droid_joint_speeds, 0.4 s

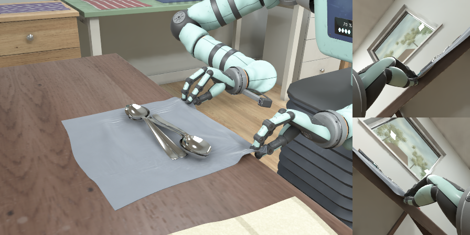R joints 65 53 -93 135 -5 -128 148, 481 -122 3, 85 5 -52, 52 0 85, 0, tips 13 31 105, 18 42 105, 3 45 106. L joints 52 48 -80 133 -18 -115 131, 481 102 3, 86 -5 -51, -51 0 -86, 6, tips 12 -34 105, 18 -44 106, 4 -61 105. Torso joints 121. Base. Camera 820 452 290, -42 -79 -44, -88 47 1

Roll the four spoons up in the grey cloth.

[-0.01, 0.00, -0.01, -0.01, -0.05, -0.01, 0.02, 1.00, -0.001, 0.014, -0.001, 0.000, 0.000, 0.000, 0.002, -0.007, 0.000, 0.01, 0.00, 0.00, -0.01, -0.02, 0.00, 0.00, 1.00, 0.002, -0.032, -0.013, -0.001, 0.016, -0.005, 0.000, 0.013, -0.002, 0.000, 0.000, 0.000, 0.000]
